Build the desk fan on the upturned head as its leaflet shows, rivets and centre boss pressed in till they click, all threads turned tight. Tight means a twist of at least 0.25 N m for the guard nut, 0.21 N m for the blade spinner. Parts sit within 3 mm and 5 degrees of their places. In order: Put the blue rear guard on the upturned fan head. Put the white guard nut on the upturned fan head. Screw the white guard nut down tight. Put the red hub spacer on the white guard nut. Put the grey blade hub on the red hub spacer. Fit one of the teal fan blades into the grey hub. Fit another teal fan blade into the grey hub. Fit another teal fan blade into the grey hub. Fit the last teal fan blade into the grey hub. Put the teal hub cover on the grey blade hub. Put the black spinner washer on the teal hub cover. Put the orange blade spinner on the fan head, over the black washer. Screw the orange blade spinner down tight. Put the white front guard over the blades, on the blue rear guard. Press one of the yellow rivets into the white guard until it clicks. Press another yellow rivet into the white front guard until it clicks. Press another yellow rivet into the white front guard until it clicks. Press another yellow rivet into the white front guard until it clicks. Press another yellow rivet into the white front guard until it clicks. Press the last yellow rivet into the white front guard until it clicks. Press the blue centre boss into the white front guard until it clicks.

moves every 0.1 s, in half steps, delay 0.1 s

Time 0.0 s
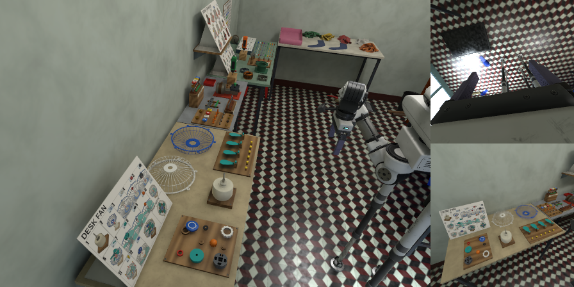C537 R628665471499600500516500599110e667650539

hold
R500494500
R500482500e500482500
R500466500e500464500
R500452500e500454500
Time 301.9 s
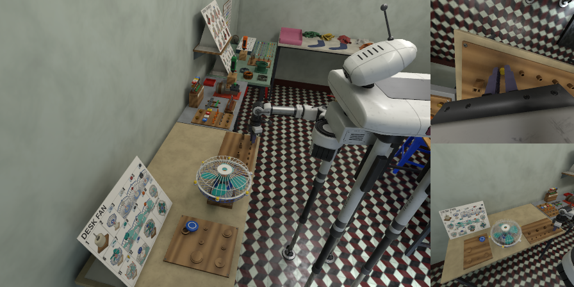C537 R571756593499600500528501404012e660693574

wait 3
R500484500
R500466497
R497450485
R495442468
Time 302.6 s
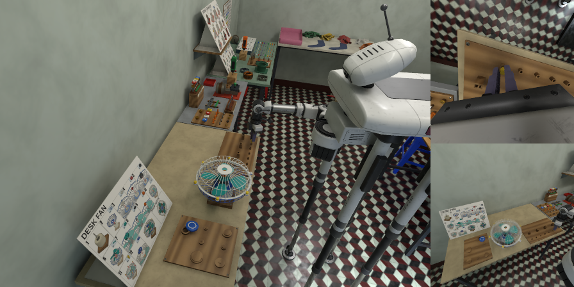C537 R571751592499600500528501404012e660692575

R492438444
R488438423
R485444408
R486450403
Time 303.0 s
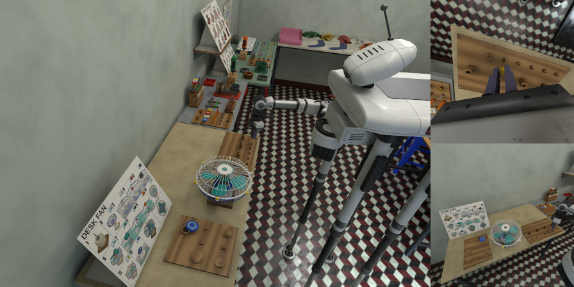C537 R569738579498600501528501404012e660685575

R485456402
R486458400
R485462399
R483464398
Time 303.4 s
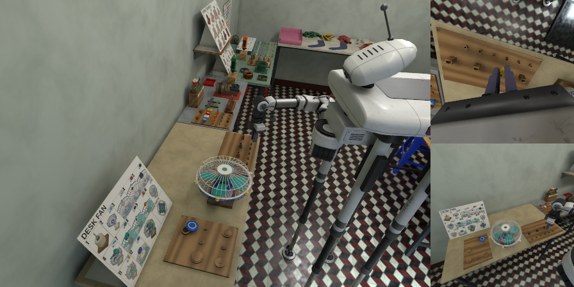C537 R566729559499600501529501404012e656679576

R483466398500500497500
R484468396e432476514
R484472396
R484474396
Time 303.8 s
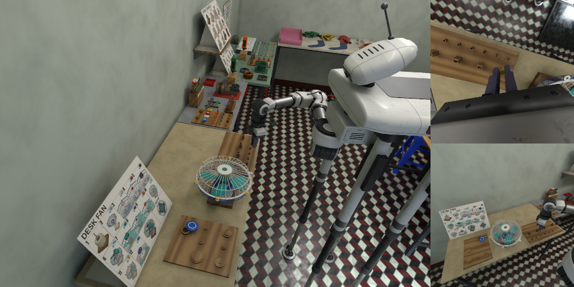C537 R562721534500600501528501404012e639672579

R486476395
R484478394
R484482394
R484488396
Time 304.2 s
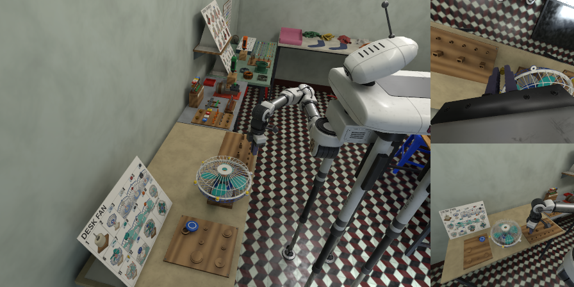C537 R559717515500600501528501404012e625666579

R485498408
R488510423
R493522452
R498528480
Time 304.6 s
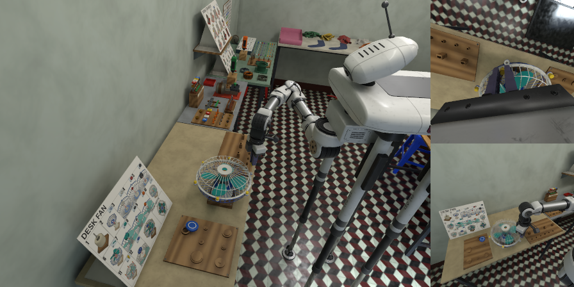C537 R556719496500600501529501404012e602660573

R501520496
hold
hold
hold
hold
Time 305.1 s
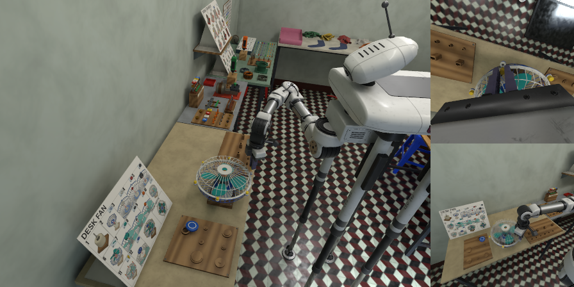C537 R557721496500600500529500404012e601661573

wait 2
R500502500
R500506500
R500510500
R500512500502500501500
R500512500
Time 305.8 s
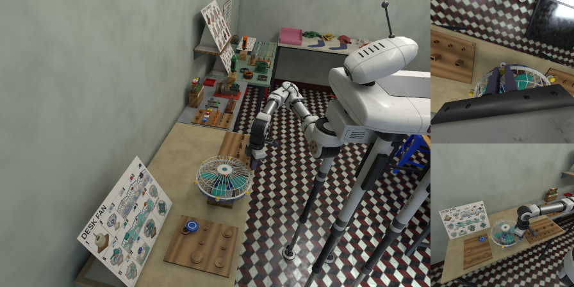C537 R557723496500600500528500404012e601662573

R500512500
R500510500
R500510500
R500510500
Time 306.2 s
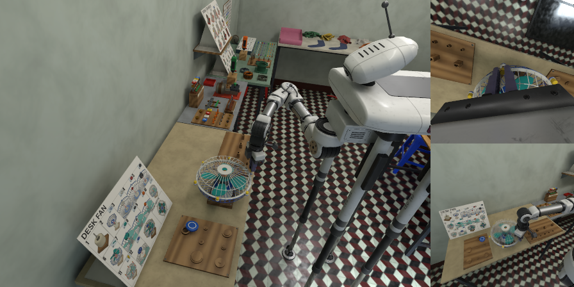C537 R556725496499600501529501404012e601662573

R500512500
R500510500
R500514500
R499510502
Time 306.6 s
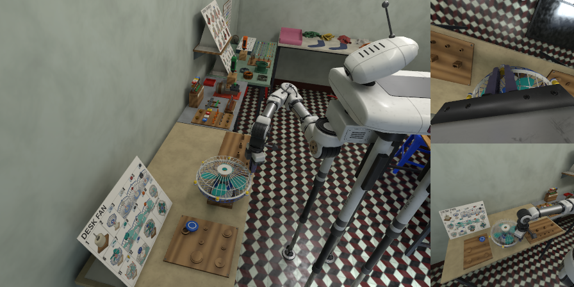C537 R557726495499600501529501404012e601663573

R499510502
R499506502
R499508502
R499510502
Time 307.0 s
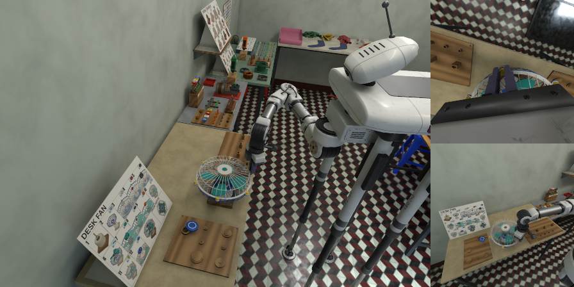C537 R557728495499600501529501404012e600664574

R499512502
R499514502
R499516502
R499518502
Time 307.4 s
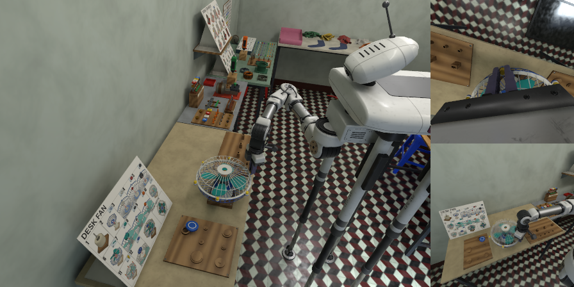C537 R557728495499600501529501404012e600664574

R497502500500500500500
R499500502
hold
hold
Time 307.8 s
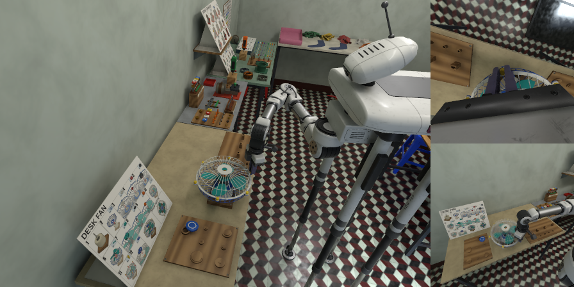C537 R557728495499600501529501404012e601664574

hold
hold
R497498503500500500540
R497498503500500500540
R497500503500502500540
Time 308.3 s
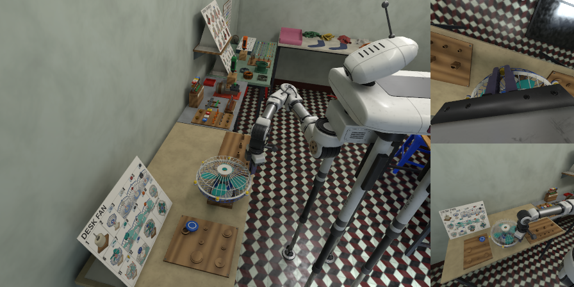C537 R556728495499600500529501404017e601664574

R499500502500500500540
R500500500500500500538
hold
hold
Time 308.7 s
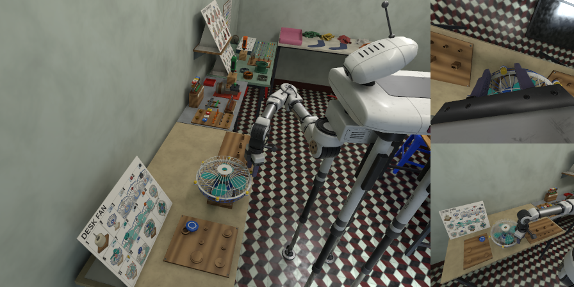C537 R556728496499600500528501404052e601664574

hold
hold
hold
hold
hold
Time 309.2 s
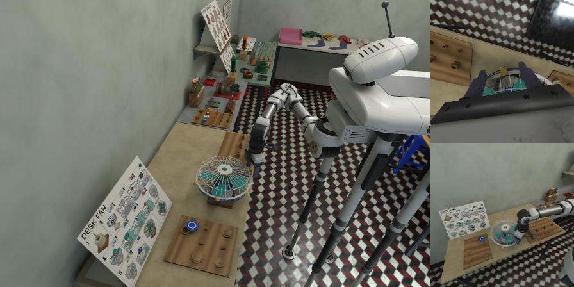C537 R556728496499600500528501404069e601664574

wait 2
R500496500
R500482500
R498462499
R492442494
R481430485500496500500
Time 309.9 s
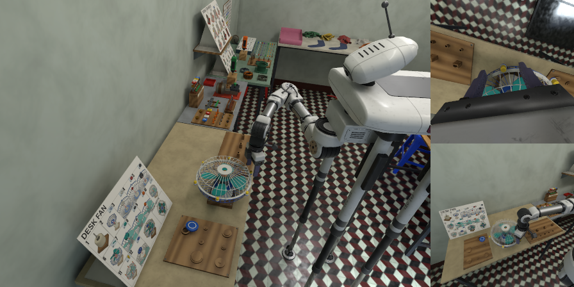C537 R556723495499600500528501404069e601661573

R460430467500492500500
R441438452499490502500
R429454439497486503500
R421470432497484503500
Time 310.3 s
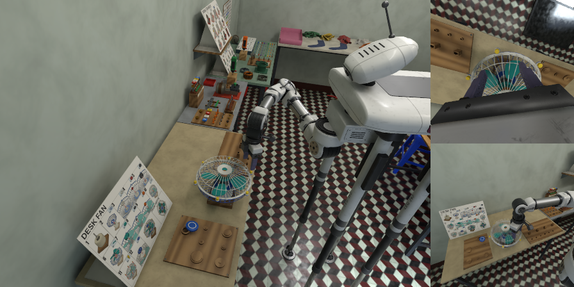C537 R547709488498600500534500406069e589654566

R416484429496484505500
R415492427496482505500
R416502429496482505500
R415508430498482506500
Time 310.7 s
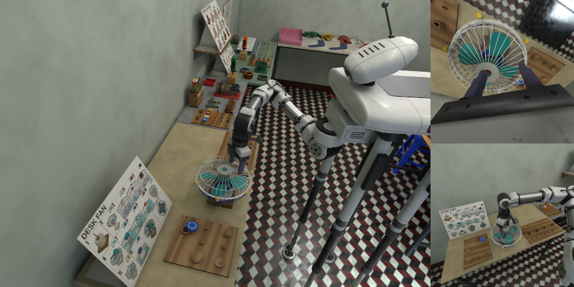C537 R529705473496600497546499411069e571653553

R415516430496482507500
R415524430496482507500
R418532430495482506500
R421542432496482505500
